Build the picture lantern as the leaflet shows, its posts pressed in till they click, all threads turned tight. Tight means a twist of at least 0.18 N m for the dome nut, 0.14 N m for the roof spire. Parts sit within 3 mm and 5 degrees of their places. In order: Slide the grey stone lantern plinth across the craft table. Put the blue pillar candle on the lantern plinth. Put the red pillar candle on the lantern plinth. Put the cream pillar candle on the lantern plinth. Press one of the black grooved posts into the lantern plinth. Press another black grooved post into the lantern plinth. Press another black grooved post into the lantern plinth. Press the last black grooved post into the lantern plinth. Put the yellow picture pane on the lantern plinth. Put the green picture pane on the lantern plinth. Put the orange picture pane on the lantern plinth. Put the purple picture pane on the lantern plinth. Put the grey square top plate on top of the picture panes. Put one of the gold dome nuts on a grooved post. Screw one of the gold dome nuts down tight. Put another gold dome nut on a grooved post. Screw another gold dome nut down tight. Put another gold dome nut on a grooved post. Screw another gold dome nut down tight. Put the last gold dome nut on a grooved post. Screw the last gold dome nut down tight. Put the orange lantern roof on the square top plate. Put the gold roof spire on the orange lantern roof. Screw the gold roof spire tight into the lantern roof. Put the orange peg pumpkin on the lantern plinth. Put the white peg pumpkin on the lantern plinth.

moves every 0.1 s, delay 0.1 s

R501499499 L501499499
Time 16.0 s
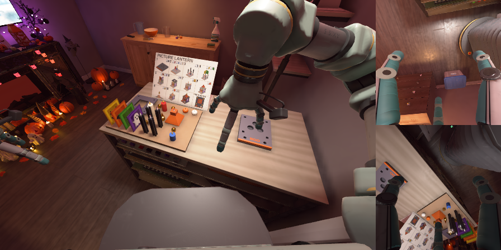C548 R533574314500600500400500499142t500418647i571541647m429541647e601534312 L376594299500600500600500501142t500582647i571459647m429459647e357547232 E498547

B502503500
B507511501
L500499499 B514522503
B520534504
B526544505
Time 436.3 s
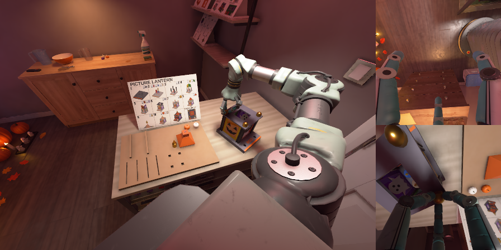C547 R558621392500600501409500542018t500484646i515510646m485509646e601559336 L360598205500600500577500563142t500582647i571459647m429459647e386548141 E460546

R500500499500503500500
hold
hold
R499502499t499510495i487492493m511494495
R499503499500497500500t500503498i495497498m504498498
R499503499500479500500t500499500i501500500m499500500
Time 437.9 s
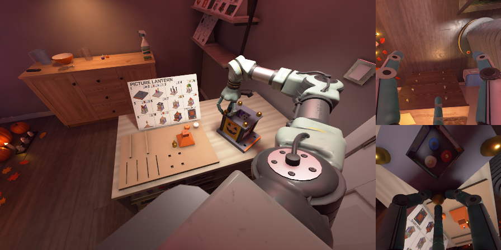C547 R558622392500600500442500419032t500476646i521513646m479512646e601559336 L360598205500600500577500563142t500582647i571459647m429459647e386548141 E460546

R500498499500470500500
Ri500499500
R501499499t500504500i497498500m503498500
Rt500505500i496497500m504498500
hold
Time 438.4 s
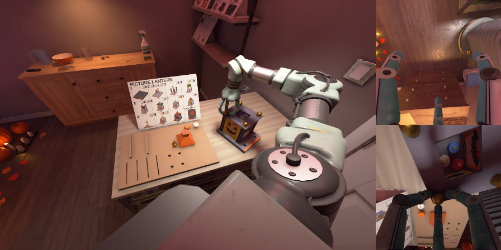C547 R557622392500600500483499402031t500476646i520512646m479512646e601559336 L360598205500600500577500563142t500582647i571459647m429459647e386548141 E460546

Rt500505500i496497500m504498500
Rt500499500i496498500m504498500
Rt500501500i499499500m501500500
Rt500506497i493496496m506496496
Rt500512495i488493493m512493493
Rt500514494i484491491m516491491
Rt500513494
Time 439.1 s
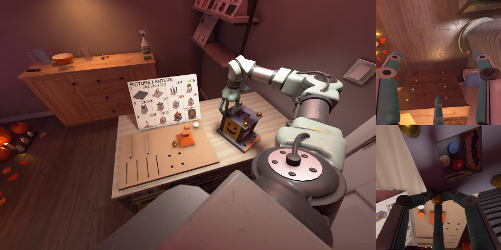C547 R558623392500600499483499402021t500481646i516509646m484509646e601559336 L360598205500600500577500563142t500582647i571459647m429459647e386548141 E460546

hold
hold
Rm514490492
hold
R500497499
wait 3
R500497499501513500500
R500497499501527500500
R500497499500538500500
R500496499500543500500
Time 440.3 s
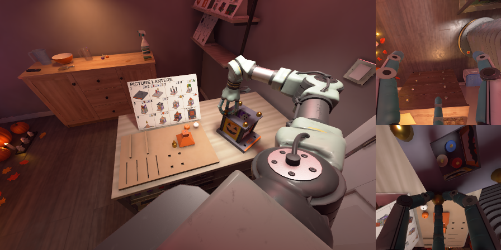C547 R557623392500600500468500405020t500482646i515509646m485510646e601559336 L360598205500600500577500563142t500582647i571459647m429459647e386548140 E460546

R500496499500544500500
R501496499500545500500
R501496499500545500500i484492491m512489492
R501496499500545500500e500497502
R501496499500544500500i482495491m511487493
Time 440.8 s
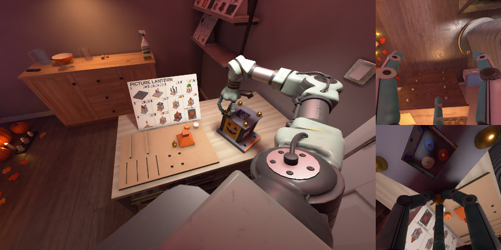C547 R557622392500600500421500439020t500482646i518506646m486511646e601559336 L360598205500600500577500563142t500582647i571459647m429459647e386548140 E460546

R500496499501543500500
R500497499501536500500i481498491m509484492
R500499499500527500500i482499492m509483492
R500500500500520500500
R500499499500500500500i482501492
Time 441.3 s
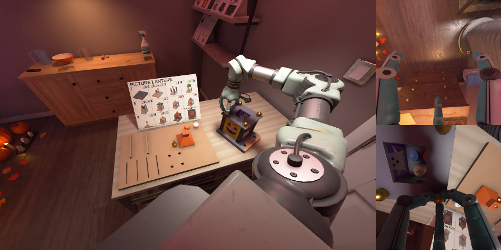C547 R558622392500600500401500483019t500483646i516504645m486511646e601559336 L360598205500600500577500563142t500582647i571459647m429459647e386548141 E460546

hold
Ri481502493m509483492
hold
hold
Ri484500493m510485492
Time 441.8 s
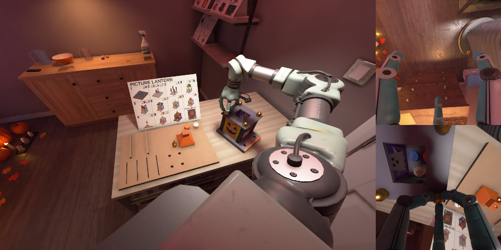C547 R557622392500600501402500481018t500483646i515506645m485510646e601559336 L359598205500600500577500563142t500582647i571459647m429459647e386548141 E460546

R501501500t500505498i493499497m505493497
R501502500500497500500t500501500i502497500m500501500
R501502500500480500500t500499500i503498500m499501500
R501502500500459500500t500498500i503500500m497502500
R501501500500442500500t500497500i503500500m497501500
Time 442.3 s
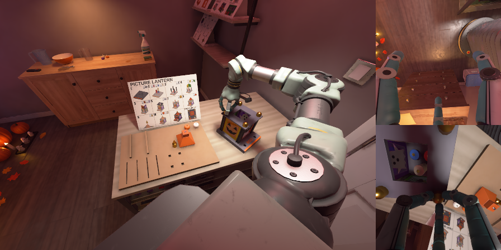C547 R558622392500600501404500472022t500480646i517508646m484511646e601559336 L360598205500600500578500563142t500582647i571459647m429459647e386548141 E460546

R501500500500437500500
R501499499500452500500t500499499
hold
hold
Rt500503501i497501501m502497501
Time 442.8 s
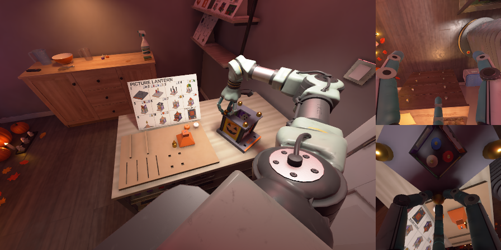C547 R558622392500600500439500421027t500478646i519508646m482512646e601559336 L360598205500600500577500563142t500582647i571459647m429459647e386548141 E460546

Ri496501501
Rt500503501m503497501
Rt500501500i499501500m501499500
Rt500505498i493497497m507496497
Rt500510495i487493493m513492492
Rt500513494i483490491m517490490
Ri484491491
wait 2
R500499499500505500500t500518490i477487484m524486484
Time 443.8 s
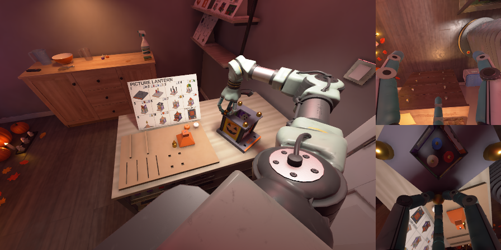C547 R558622392500600500440500420020t500482646i516508646m484510646e601559336 L360598205500600500577500563142t500582647i571459647m429459647e386548141 E460546

R500499499500511500500t500525486i470483477m531482477
R500499500500518500500t500525485i469482476m531482476
R500499499500523500500i469483477m530481476
R501500499500527500500
R501499499500528500500m527479477
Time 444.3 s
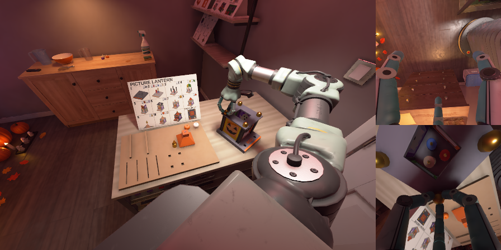C547 R557622392500600500427500432019t500483646i517506646m488511645e601559336 L360598205500600500577500563142t500582647i571459647m429459647e386548141 E460546

R501499499500528500500i466486476m526478478
R501499499500528500500
R501500498500528500500i464490476m523476478
R501500498500528501500
R500500498500523501500i464492476m522473478
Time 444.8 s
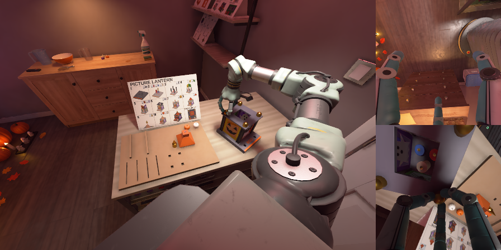C547 R558622392500600500407500463018t500484645i518502645m490514645e601559336 L360598205500600500577500563142t500582647i571459647m429459647e386548140 E460546

R500500499500518501500i465494477m521471478
R499500499500513500500i465496477m520469477
R499499499500510500500
R499499500500510500500t501523487i464498478m519467477
R500500500500509500500
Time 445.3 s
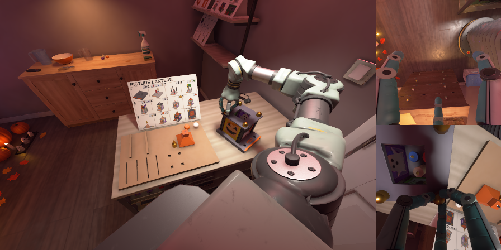C547 R558622392500600501401500484018t500484645i517500644m491515645e601559336 L359598205500600500577500563142t500582647i571459647m429459647e386548141 E460546

R500500500500510500500t501523487i464500478m519465476
R500500500500509500500
R500500500500510501500t501523487i463501479m518464476
R500499499500499500500t501523487i463502479m518463476
Rt501523486i463503478m517462475
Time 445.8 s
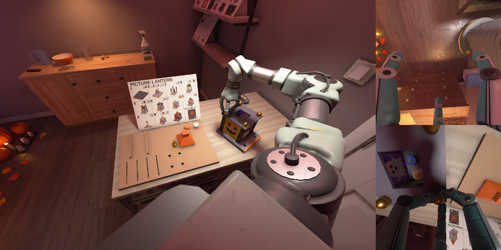C547 R558622392500600501400500496018t500484645i517501644m490515645e601559337 L359598205500600500577500563142t500582647i571459647m429459647e386548141 E460546

Rt502523487i463504479
Rt502523486m518461474
Rt502524486i463504479
R501499499t502524486i463504479
Rt502523486i463505479
Rt502523487
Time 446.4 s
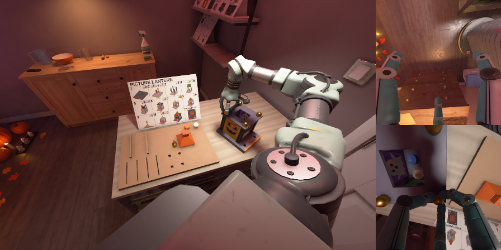C547 R558622392501600500400501492017t500484645i515502644m489514645e601559336 L359598205500600500577500563142t500582647i571459647m429459647e386548141 E460546

Rt502523486i467501480
Rt502525486i489477486m521469477
Rt500518490i505484501m524504489
Rt500515492i509489505m522508492
R494498497t500515492i502492501m523507491
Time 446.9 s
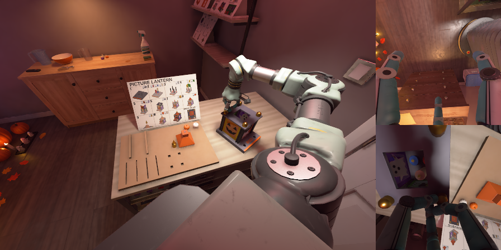C547 R559622392501600501400501493010t500492641i487502630m490486636e600559335 L359598205500600500577500563142t500582647i571459647m429459647e385548140 E460546

R493499497i500496499m520502490
Rt500503498i509502506m510507497
Rt500487503i525511511m493516504
Rt500478505i531515513m483522507
Rt500480504i536518514m483521507
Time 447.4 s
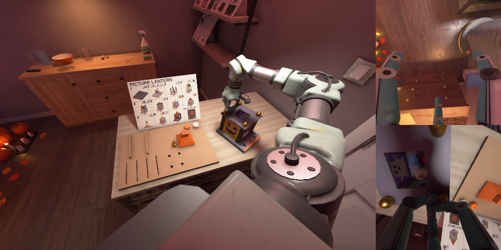C547 R559622393501600501400501493008t500490643i491503633m488489639e600559336 L359598205500600500577500563142t500582647i571459647m429459647e386549141 E460546

Rt500464505i525508511m498513502
Rt500469503i508500505m517497492
Rt500489501i493492496m531487481
Rt500507498i491492495m527486482
Rt500511498i485490494m524487486
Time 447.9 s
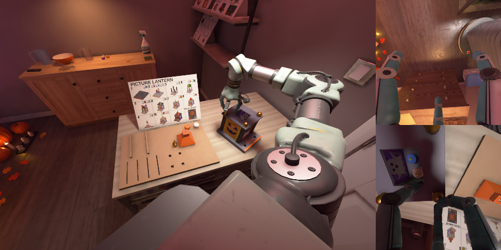C547 R557621392500600501400500492030t500448650i502503634m488506640e601559337 L360598205501600500577500563142t500582647i571459647m429459647e387548141 E460546

Rt500499500i490496499m517491494
Rt500490501i496501503m511495498
Rt500484501i505508508m505497500
Rt500483500i511511510m500499502
Rt500483499i514513512m496501504
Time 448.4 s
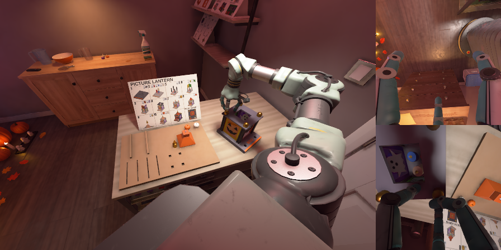C547 R557620393500600502400500492030t500449649i494492633m493505640e601559336 L360598205501600500577500563142t500582647i571459647m429459647e387548140 E460546

Rt500489499i511511509m498500503
Ri508508506
hold
Rm502497500
hold
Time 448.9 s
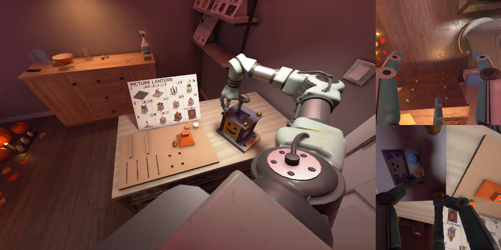C547 R558620393500600502400500493040t500433648i498498636m488508645e601559336 L360598205500600500578500563142t500582647i571459647m429459647e387548141 E460546

Ri509506508
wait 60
R502501499
R502495499
R502487499
R502481499t500507499i503503506m509494498
R501477499i508505505m501500500
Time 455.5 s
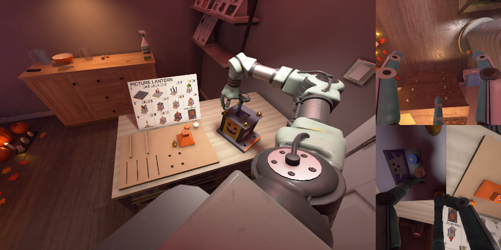C547 R558619392500600501400501492038t500433648i501500640m489506645e601559336 L360598205500600500577500563142t500582647i571459647m429459647e386548141 E460546

R500478499t500508499i518511502m487508500
R500483499t500517500i526516503m477514502
Rt500524499
hold
hold
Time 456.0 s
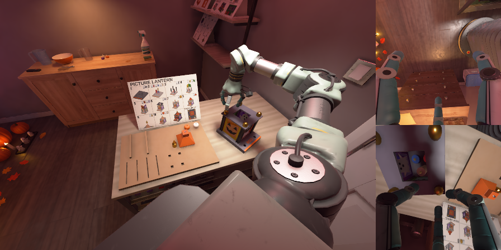C547 R558612392500600501400501492055t500453648i526515646m474515646e601558336 L360598205500600500577500563142t500582647i571459647m429459647e386548141 E460546

Ri502501500m498501500
hold
hold
hold
R500500499
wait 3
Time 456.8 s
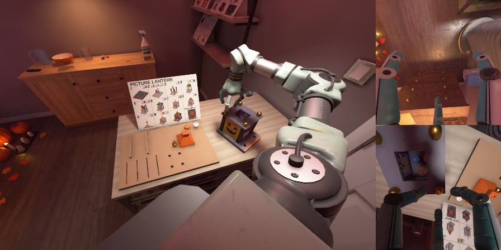C547 R558612392501600501400501492056t500464647i531518647m469518646e601558336 L360598205500600500577500563142t500582647i571459647m429459647e386548141 E460546

hold
R491496495500496500500e495508504 Le498510502
R479494491500493500500
R462500486500487500500
R450509481500483500500
R442518479500480500500
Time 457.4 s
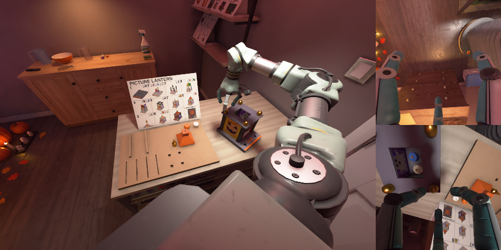C547 R553610391500600501401501486056t500464647i531518647m469518646e599558338 L359596205500600500577500563142t500582647i571459647m429459647e386549141 E460546

R439523477500478500500
R438524477499478500500
R437524477499478501500
R437524476499478501500
R437524476500478501500
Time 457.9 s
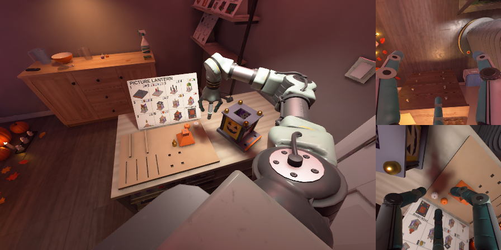C547 R529618383501600500409501459056t500464647i531518647m469518646e588564345 L360596205500600500577500563142t500582647i571459647m429459647e386549141 E460546

R438525476500478501500
R441525478500479501500
R452527482500482500500
R466527487500486500500
R481521492500491500500
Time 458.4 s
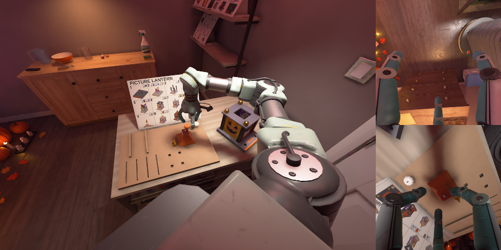C547 R506628375500600500424500435056t500464647i531518647m469518646e572571351 L360596205500600500577500563142t500582647i571459647m429459647e386549141 E460546

hold
R498504498500498501500
hold
hold
hold
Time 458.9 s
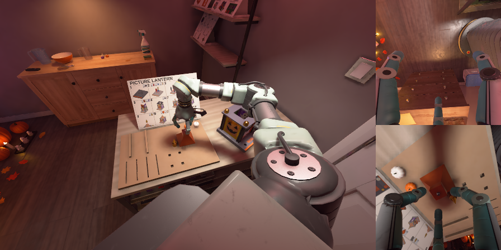C547 R501634373500600500429500429056t500464647i531518647m469518646e568575352 L360596205500600500577500563142t500582647i571459647m429459647e387548141 E460546

R501511500 Le497509504
R501522500t500504500i496498500m503498500
R502528499t500505500i495497500m504498500
R501524499t500505500m504498500
R501515499t500505500i495497500m504498500
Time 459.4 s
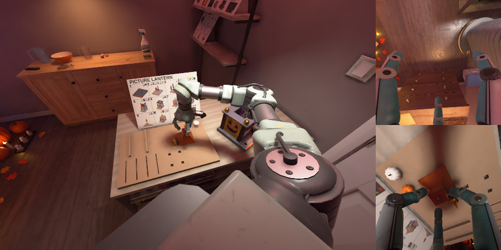C547 R501638373500600500429500429049t500468647i528516647m471517646e568576352 L360594205501600500577500563142t500582647i571459647m429459647e386548141 E460546

Rt500505500i495497500m504498500
R501503500t500505500i495497500m504497500
Rt500502500i495497500m504497500
Rt500499500i495497500m504497500
Ri495497500m499500500
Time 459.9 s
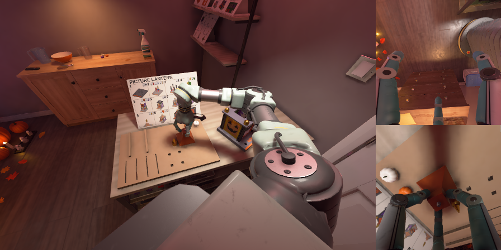C547 R501641373500600500429500429037t500473647i522513647m476514647e568578351 L360594205500600500577500563142t500582647i571459647m429459647e386548141 E460546

Rt500507498i493496497m507496497
Rt500514495i486493493m514492494
Ri487493492m515491493
R501499499
Ri489493494
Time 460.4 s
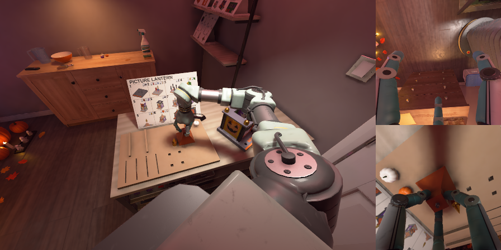C547 R501642373500600500429500429032t500474646i518511646m478514646e568578351 L360594205500600500577500563142t500582647i571459647m429459647e386548141 E460546

hold
R501496499m513491494
R501485500500499500500
R501471500500498500500
R502452500500497500500
R505438500500495500500
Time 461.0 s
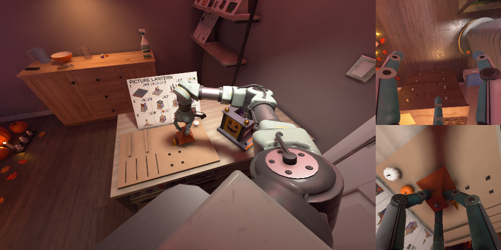C547 R501637373500600500430500428032t500474646i518510645m478513646e568577351 L360594205500600500578500563142t500582647i571459647m429459647e386548141 E460546

R512431501500493500500t500513495i487492493m515490493
R521430504500493500500t500514494i485491492m517489491
R534436507500492500500t500516494i483490491m519488491
R545444509500493500500
R556455511500492500500
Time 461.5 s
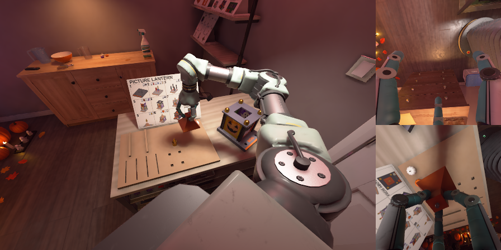C547 R507612375500600500437500423031t500475646i517510645m478514646e573564352 L360594205500600500577500563142t500582647i571459647m429459647e386548141 E460546

R563465513500493500500i483491491m519487490
R567472514499492500500
R569477515499493500500
R570479515500493500500
R571479515500493500500
